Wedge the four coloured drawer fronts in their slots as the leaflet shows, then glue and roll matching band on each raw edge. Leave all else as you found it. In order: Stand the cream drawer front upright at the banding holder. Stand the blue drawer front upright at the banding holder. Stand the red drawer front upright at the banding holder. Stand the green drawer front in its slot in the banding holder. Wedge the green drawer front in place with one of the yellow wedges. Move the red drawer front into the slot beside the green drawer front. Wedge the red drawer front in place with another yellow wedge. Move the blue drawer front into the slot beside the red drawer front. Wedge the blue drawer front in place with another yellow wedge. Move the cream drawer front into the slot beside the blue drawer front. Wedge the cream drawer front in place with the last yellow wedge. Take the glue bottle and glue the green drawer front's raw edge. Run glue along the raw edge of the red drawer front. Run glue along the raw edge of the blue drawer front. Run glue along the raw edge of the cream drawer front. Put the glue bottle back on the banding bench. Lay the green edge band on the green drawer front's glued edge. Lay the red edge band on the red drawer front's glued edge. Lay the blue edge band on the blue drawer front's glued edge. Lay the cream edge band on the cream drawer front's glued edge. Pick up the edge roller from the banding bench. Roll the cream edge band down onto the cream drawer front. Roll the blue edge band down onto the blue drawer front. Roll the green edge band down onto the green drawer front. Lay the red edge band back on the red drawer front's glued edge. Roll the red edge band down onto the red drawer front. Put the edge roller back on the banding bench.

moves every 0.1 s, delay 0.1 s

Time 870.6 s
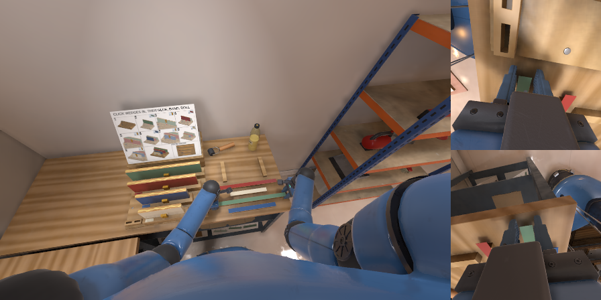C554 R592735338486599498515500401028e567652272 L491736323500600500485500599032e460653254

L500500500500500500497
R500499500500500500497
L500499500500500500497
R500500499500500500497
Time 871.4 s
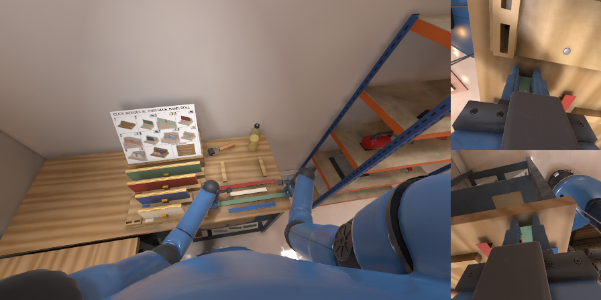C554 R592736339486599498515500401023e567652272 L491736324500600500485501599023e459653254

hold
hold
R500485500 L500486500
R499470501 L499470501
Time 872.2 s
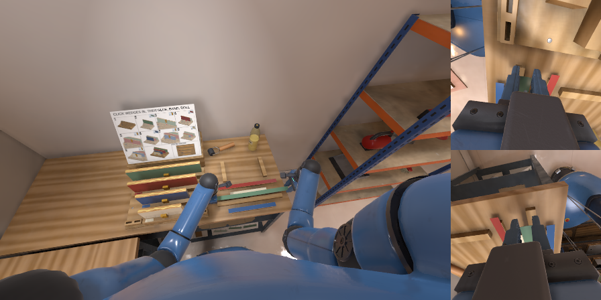C554 R591715341486599502515504401023e565653268 L489716326500600504485496599023e458654250

R483452514505500501500 L483451515505500501500
R474458516504500501500 L474458517504500501500
R463471518503500501500 L463471518503500501500
R454485519 L454484520
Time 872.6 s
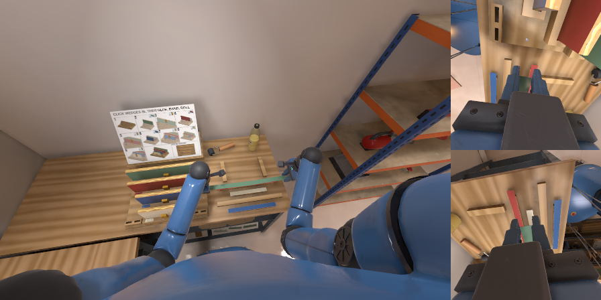C554 R579694348485598510515512402023e563653268 L477695333499599512485488598023e455653251

R449494519 L450494520
R449498519 L449498519
R449499519 L449500518
R449499519 L449499518
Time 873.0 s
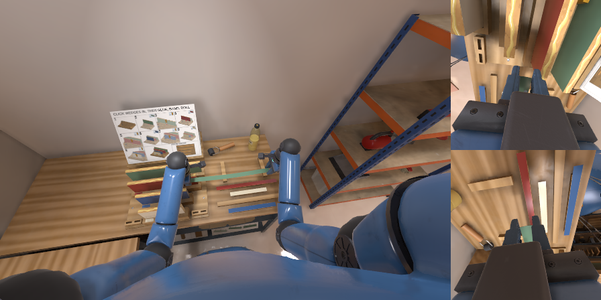C555 R556693357485598509515512402023e560652273 L455693342499599512485488598023e452652257

R449499519 L449499518
R449500518 L449499519
R449500518 L449500518
R449499518 L449500517
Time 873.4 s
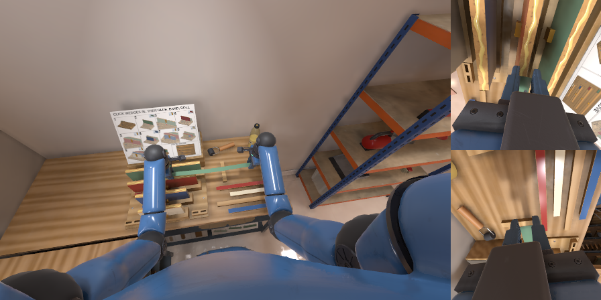C555 R536693364485598509515512402023e555651279 L435693349499599512485488598023e448651263

R449499516 L449499515500500501500
R448500513499500500500 L448499513499500501500
R448500510498500500500 L448500510498499500500
R447500508498500500500 L447500507498500500500
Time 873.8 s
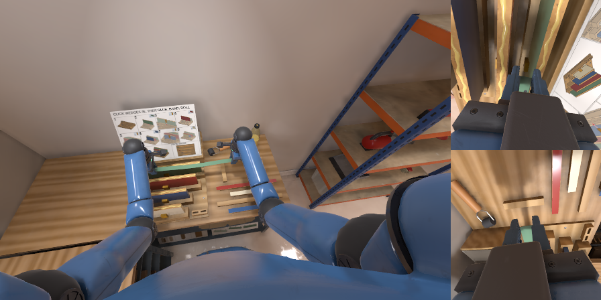C555 R510693371485599508515510402023e544645291 L409693356499600510485490598023e437644275

R447501504497500500500 L446500503497500500500
R447501501496500500500 L446501500496500500500
R447501499496500500500 L447501499496500500500
R448500498496500500500 L449501498496500500500
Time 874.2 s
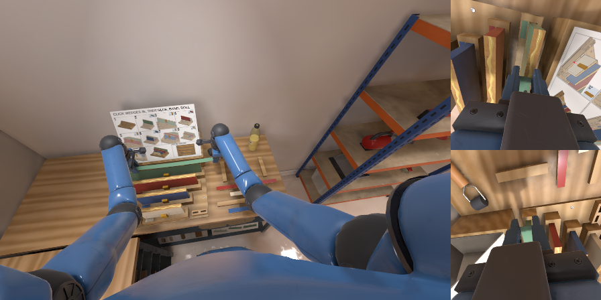C555 R489694372486599503515505401023e535639298 L388694356500600505485495599023e427638282

R459500498497500500500 L458500498496500500500
R471500499498500500500 L470500499
R486500499 L486499499
R497499499 L497498499
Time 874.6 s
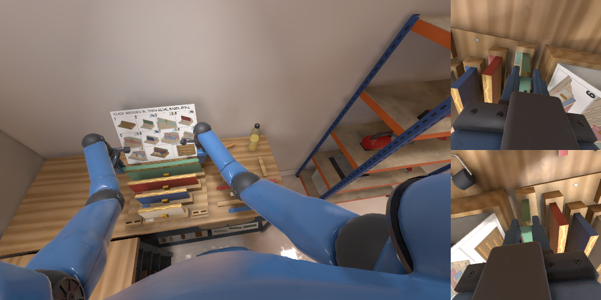C555 R473694371487599498515500401023e525629305 L371694356500600500485500599023e416628289

hold
hold
hold
L500501500499500500500
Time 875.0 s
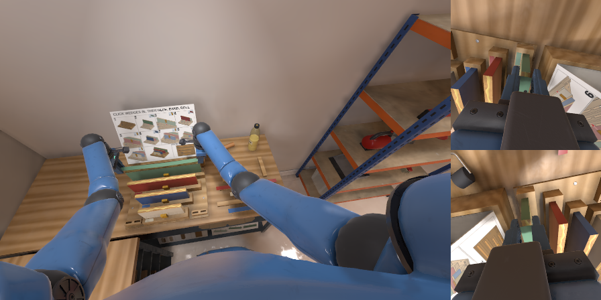C554 R472694371486599498515500401023e523629305 L371694356500600501485499599023e415628289

R499500501
hold
L500499500
hold
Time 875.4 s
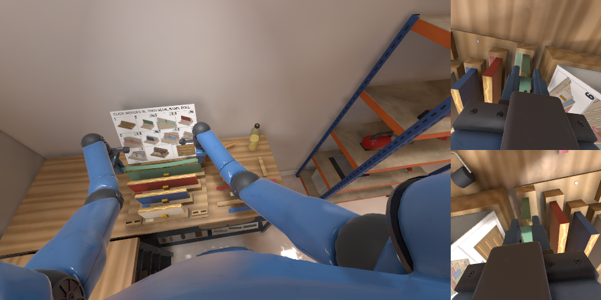C555 R472694371486599498515500401023e523629305 L371694356500600500485500599023e415627290

hold
R500500500
R500504500499500500500 L500504500
R500511500 L500511501
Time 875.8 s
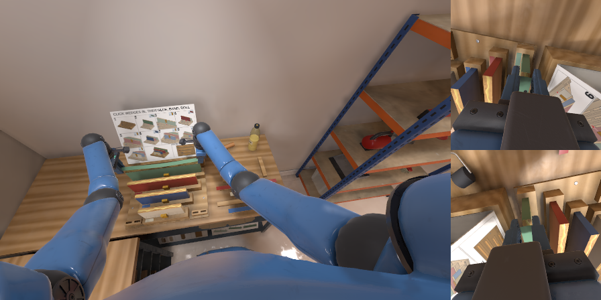C555 R472694372486599498515500401023e523629305 L371694356500600500485500599023e415627290

R500514500 L500514501501500500500
R501513500 L500512501
R501508500 L500509500
R500504500 L500504500
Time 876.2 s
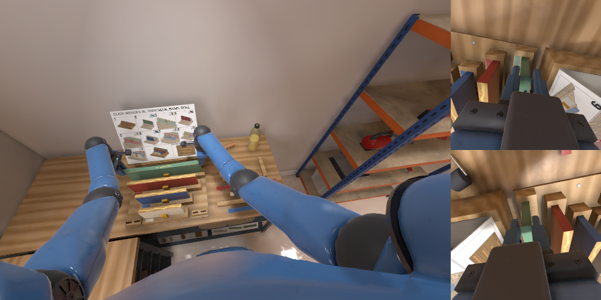C555 R473700371486599497515499401023e523627306 L371700356500600500485500599023e415626290

R500502500500500500503 L500501499500500500503
hold
L500500500
hold
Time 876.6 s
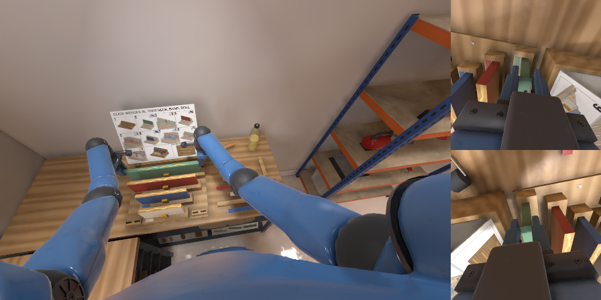C555 R472701372486599497515499401023e522627307 L371701356500600500485500599026e414626291

hold
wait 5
R500499499
hold
R501499499
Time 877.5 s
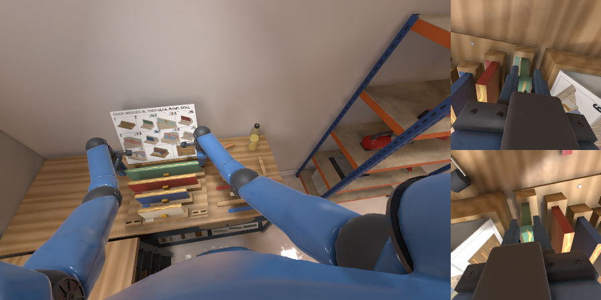C555 R472701371486599497515499401026e523627307 L371701356500600500485500599026e414626291

hold
hold
R499499500500500500510 L499499500500500500510
R499498500 L499498500
R499494500 L499494500
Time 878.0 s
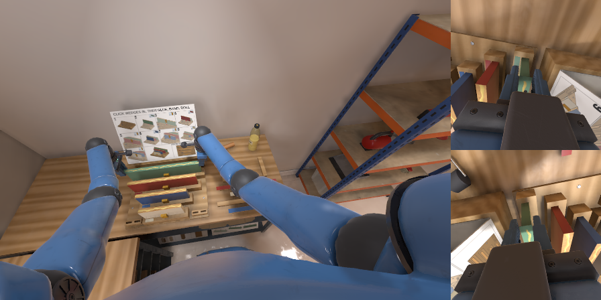C555 R472700371486599497515499401026e523627307 L370701356500600500485500599026e414626291

R501490500 L501490499
R505483499 L506483499
R512479498 L514479499
R528485497501500501500 L532485498501500500500
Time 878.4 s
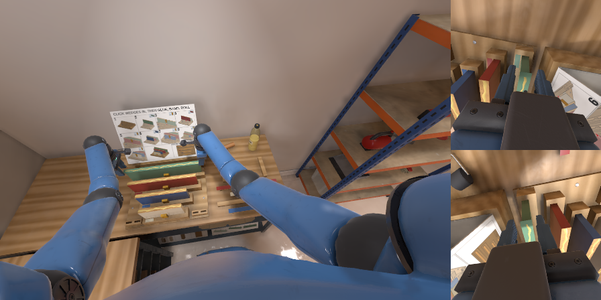C555 R473696371486599497515499401036e524629306 L372696356500600500485500599036e416628289

R543495497502500501500 L548495497
R549501496 L555500497501500500500
R549501496501500500500 L556500497502500500500
R549501496502500500500 L555501497502500500500
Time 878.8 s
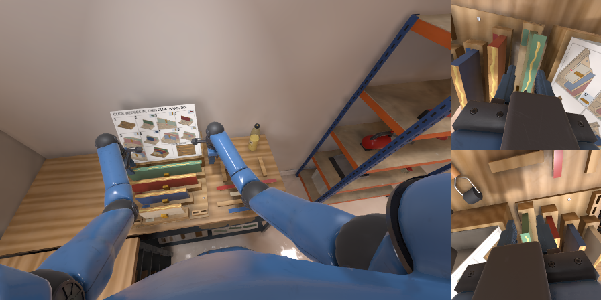C554 R489692370485599500515502401036e534638299 L389693355499600502485498599036e427637283

R548501496 L553502497
R547501496501500500500 L553501497501500500500
R547501497502500500500 L553501497502500500500
R548501496502500500500 L554501497
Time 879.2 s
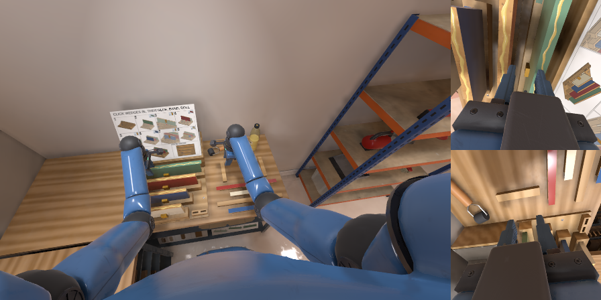C555 R511692369485599502515504401036e545644292 L414693354499600505485495599036e438645276

R549501496 L555501497501500500500
R548501496501500500500 L554500497502500500500
R547501496502500500500 L553501497
R547500496502500500500 L553501498501500500500
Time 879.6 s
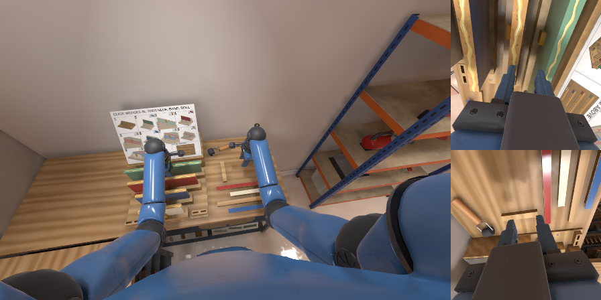C555 R532693367484599504515507401036e553648286 L438693353498600507485493599036e447648270

R548500496501500500500 L553501498502500500500
R548501497501500500500 L554501498
R548502497502500500500 L554502497501500499500
R547508496501500500500 L552508497
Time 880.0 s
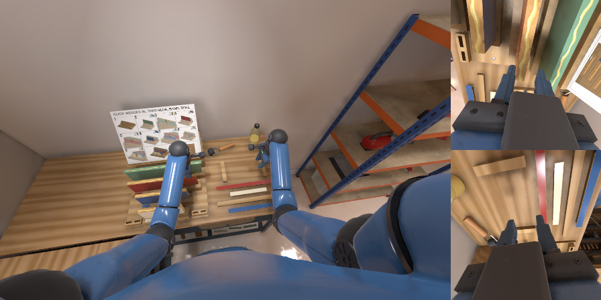C555 R554693365483598507515509402036e560649283 L462694352498600509485490598036e455649268

R544516495 L549515497
R538528495498500499500 L542527495498500499500
R531538494496500499500 L534539495496500499500
R523545494495500499500 L524547495495500499500
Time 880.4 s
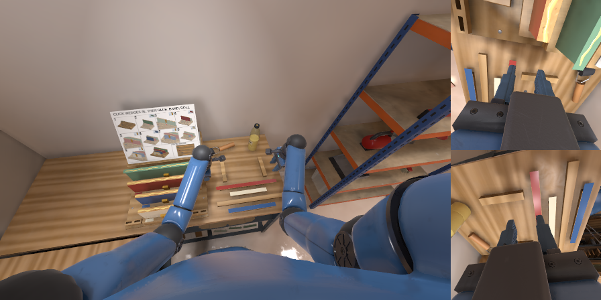C554 R575703363483598506515508401036e566649283 L485704350498600508485492598036e462647270

R516548495495500499500 L516548495495500499500
R511540496496500499500 L510540495496500498500
R507528497497500499500 L507528497497500498500
R503514498 L503514498
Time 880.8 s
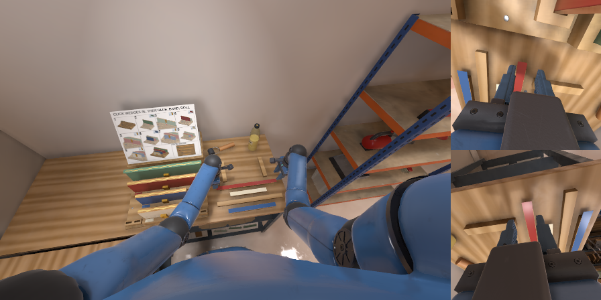C555 R581720361483599499515502401036e568647286 L492721348499600501484499599036e465645273

hold
R500499500500500499500 L499500499
hold
R500499500
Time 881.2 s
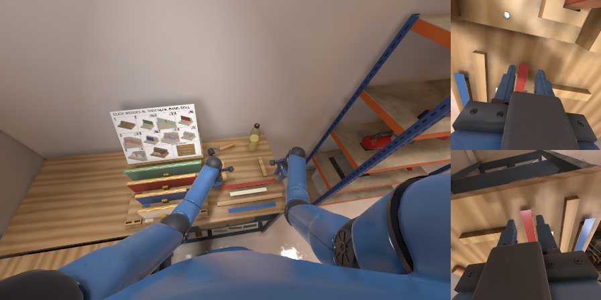C555 R582724361484599498515500401036e569647288 L493725347500600500484500599036e466644275

R500501500 L500501500
R501512500 L501512500
R501522499 L501522499500501500500
R501524499 L501523499
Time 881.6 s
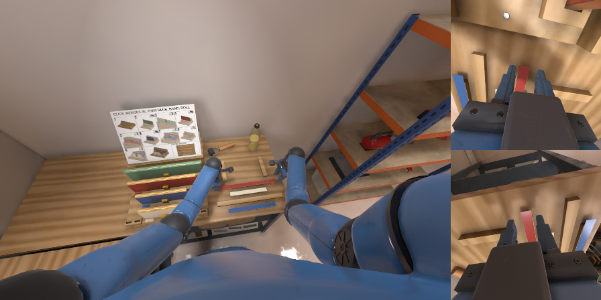C554 R583728361485599497515500401036e569646290 L493729347500600500484500599036e467643277

R500520500500501500497 L500519499500500500497
R500512500 L500512500500500500496
R500505499 L500505500
R500501499501500500497
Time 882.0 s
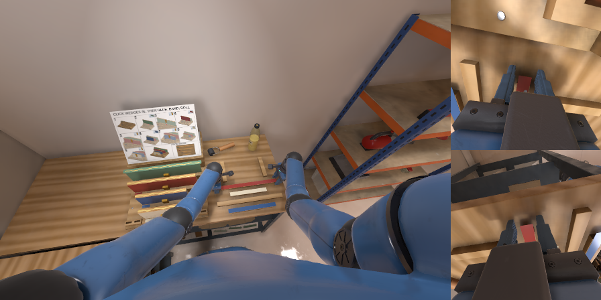C555 R583735360485599497515500401033e570644292 L493736347500600499485500599035e468641280

L500499500500500500497
R500499500500500500497
L500500500500500500497
R500500500500500500497
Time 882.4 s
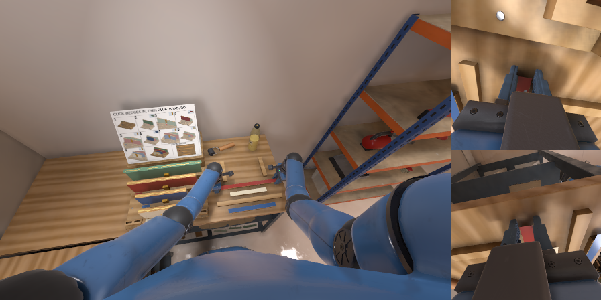C554 R583735360484599498515500401026e570645292 L493736347500600500485500599028e468641281

L500500500500500500497
R500500500500500500497
L500499500500500500497
hold
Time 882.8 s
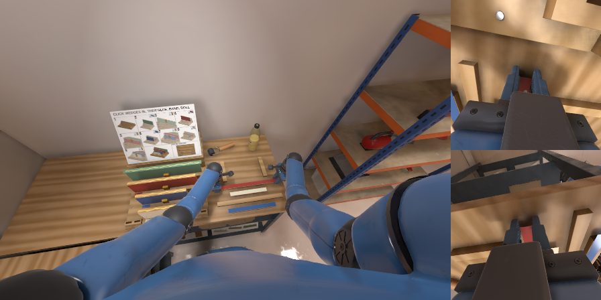C555 R583736360484599498515500401023e570644292 L493736347500600499485500599023e468641281

hold
hold
R499485500 L500486500
R499470500 L500470500
R497458500501500500500 L498457500502500501500
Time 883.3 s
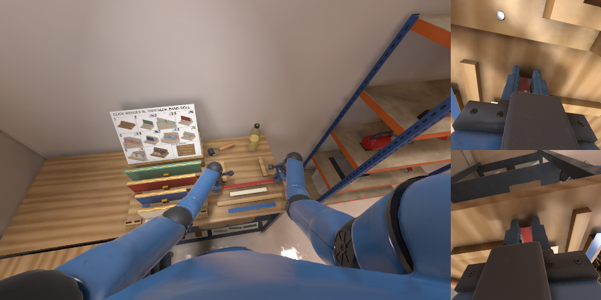C555 R583733360484599498515500401023e570645290 L493734347500600499485501599022e467642279

R494449500503500501500 L495449500504500501500
R492445500505500501500 L492446500505500501500
R490446500506500501500 L489447501505500501500
R481451500505500501500 L481451501505500501500
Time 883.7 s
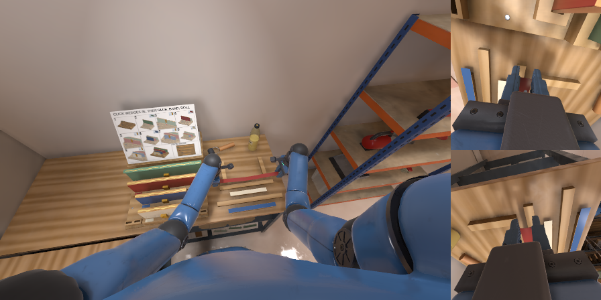C554 R580709361484599504514506401023e566650281 L491709348499600506485494599022e463648269

R470458500504500501500 L471458500504500501500
R458472499 L458473498503500501500
R449486497501499501500 L449487498
R444495497 L445496497
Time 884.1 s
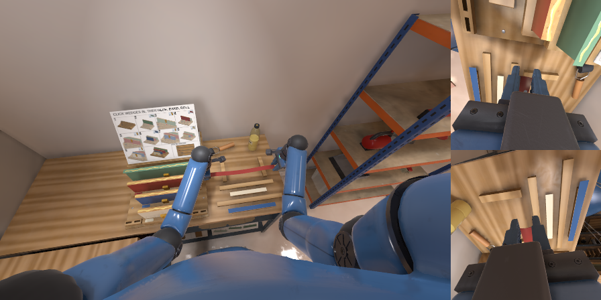C555 R568694361483598509514512402023e562651278 L479695348498599512485488598022e459650264

R444499497 L444499496
R445499497 L445499496
R446499497 L446499497
R446499497 L446499497
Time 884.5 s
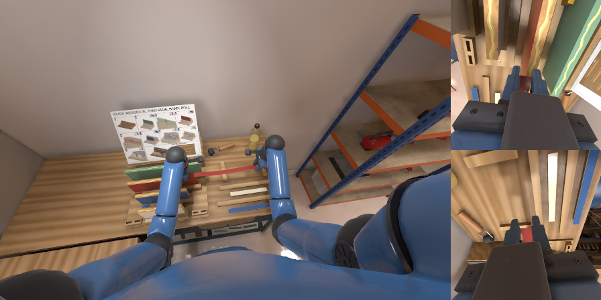C555 R544693359483598509515512402023e557652276 L455693346498599512485488598022e452651261

R446499497 L445500496
R446500496499500500500 L445500496499499500500
R445500496 L445500496
R445500495498500500500 L445500495498500500500
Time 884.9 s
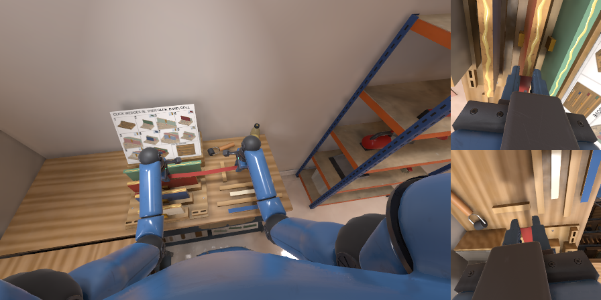C554 R516693358483598509515511402023e548650278 L427693344499599511485489598022e444651262

R446500494497500500500 L446501494497500500500
R446501494497500500500 L446501494497500500500
R446501494496500500500 L446501493496500500500
R447501493496500500500 L446501492495500500500
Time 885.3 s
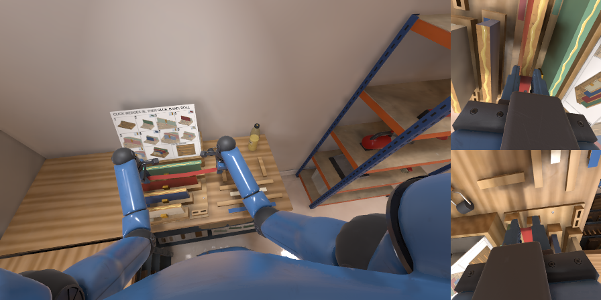C555 R495693355484599505515508401023e541648283 L406694342499600508485492599022e438649265

R449501493496500500500 L448501493495500500500
R458501494496500500500 L458501494
R470500496497500501500 L471500495498500501500
R485500497 L486499497
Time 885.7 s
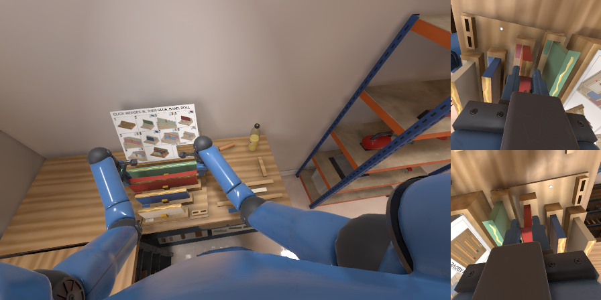C555 R473694352485599499515501401023e530642289 L384694339500600502485499599022e428644271

hold
L501499500
hold
hold
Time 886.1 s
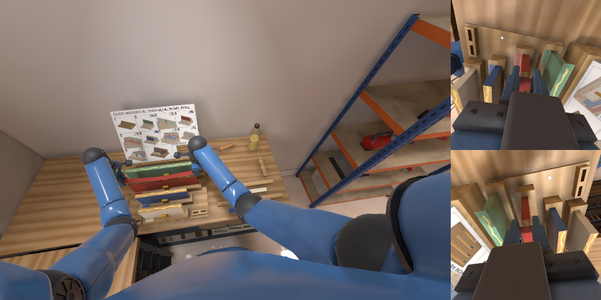C555 R469694352484599498515500401023e527640290 L380694338499600500485500599022e425643273

hold
R499500501
L500500500
hold
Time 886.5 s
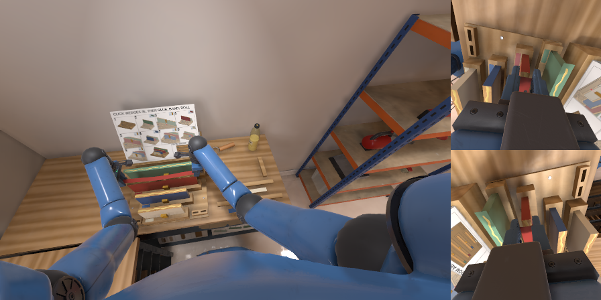C555 R469694352484599498515500401023e527640290 L380695338499600500485500599022e426643273

hold
R501507500 L500506500
R500514500 L499513501499500499500
R500514499 L499514500
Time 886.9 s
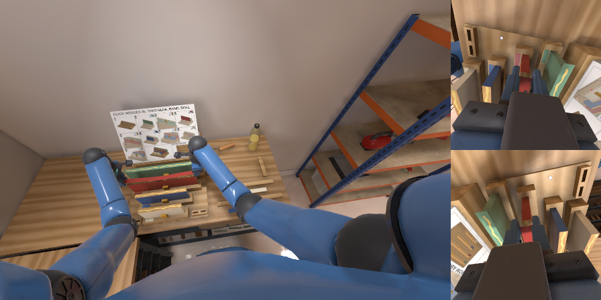C554 R469695352484599498515500401023e527640291 L380696339499600500485500599022e425643273

R500510500 L500510500
R500506500 L500507500
R501503500500500499503 L500503500501500500503
hold
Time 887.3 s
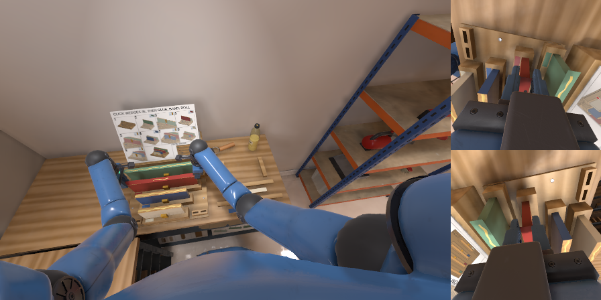C555 R469700352484599498515500401023e527640290 L379701339500600499485501599022e425642273

R500500499500500500500
hold
L500500500
hold
hold
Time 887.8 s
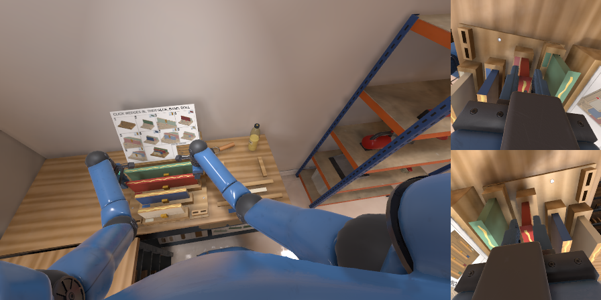C555 R469701352485599498515500401026e527640291 L379701339500600500485500599025e425643273

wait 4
R501499500 L501499499
hold
hold
hold
R500499499500500500510 L500499500500500500510
R500498500 L500498500
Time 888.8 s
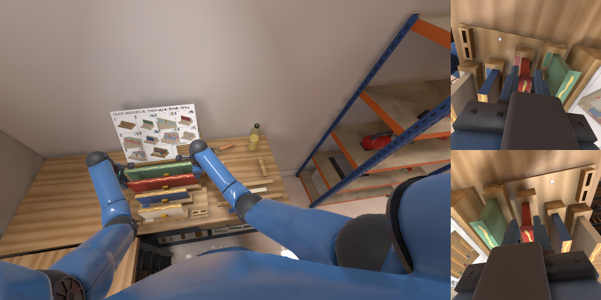C555 R469700352485599498515500401026e527640290 L380701338500600500485500599025e425643273

R500495500 L500494500
R501490500 L501490499
R505483498 L506483498
R511479497 L514479498
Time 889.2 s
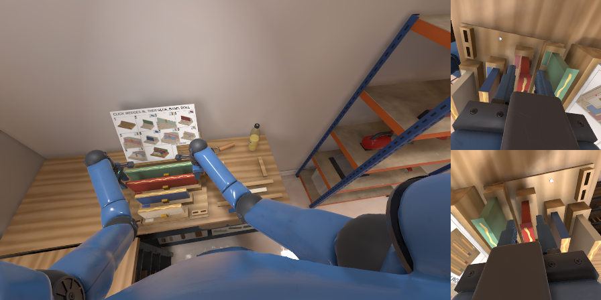C555 R470697352485599498515500401036e528641290 L380697338500600500485500599035e426643272

R524485494501500501500 L531486496
R536495492 L546495493501500500500
R543500490501500501500 L553499491
R543500490502500501500 L554500491501500500500
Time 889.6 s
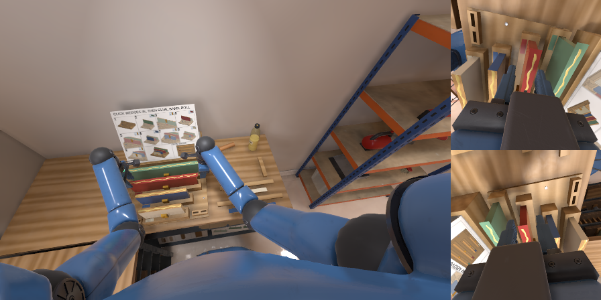C555 R482692349484599499515501401036e537647283 L395692336500600501485499599035e436648265

R542501490 L553501492502500500500
R541501491501500501500 L552502492502500500500
R541501490501500501500 L552502493
R541501490501500501500 L552501493501500500500
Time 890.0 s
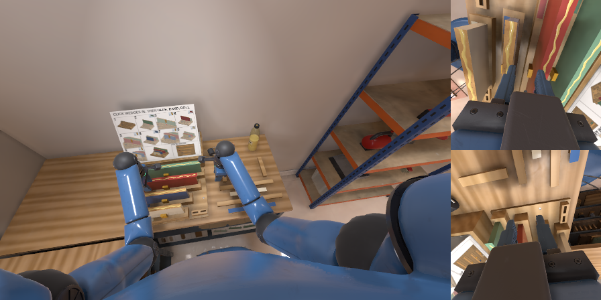C555 R500692345482598501515504401036e547652273 L419693333499600504485496599035e445652256

R542501491501500501500 L553500492502500500500
R543501491501500501500 L553500492502500500500
R542500490501500501500 L552501492
R541500490502499500500 L552501492501500500500
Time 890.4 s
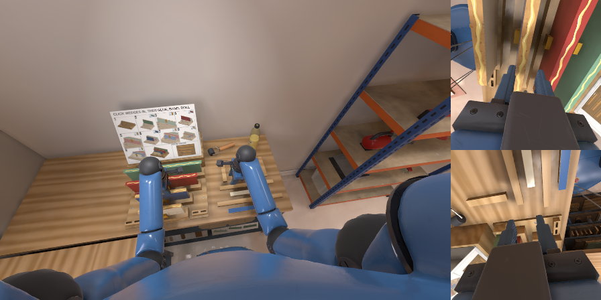C555 R517693341480598503514506401036e553654266 L440693330498600506485494599035e450654249

R541501491502499500500 L552501493502500500500
R541501491501500501500 L552501493502500499500
R542501491 L553501493
R542501490501500500500 L553501493501500499500
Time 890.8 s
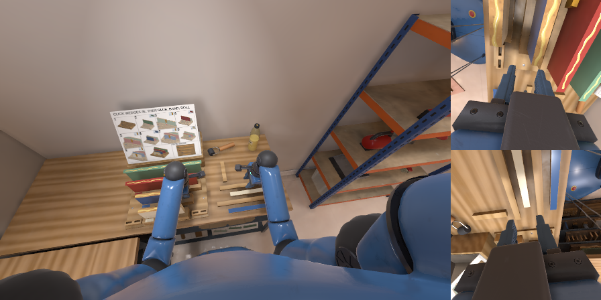C554 R536693337478597505515509402036e557655257 L463693326498600508485491598035e453655245

R542501491502500500500 L553501494502500500500
R542503490501500501500 L553502493
R541508490 L551509492
R539517489499500500500 L548517492499500499500
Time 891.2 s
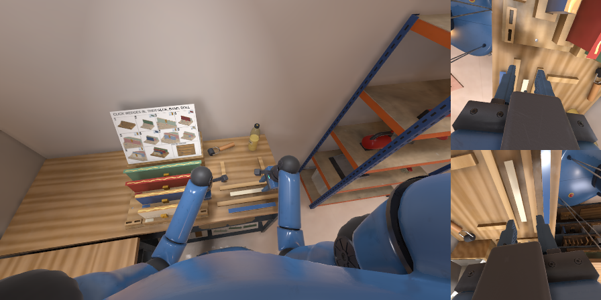C555 R554694333476597507515511402036e558655252 L487694323497599510485489598035e456654246

R533529489497500499500 L540529491498500499500
R527539490496500499500 L532539491496500499500
R521545491495500499500 L524546491495500498500
R516547491495500498500 L517547492495500498500
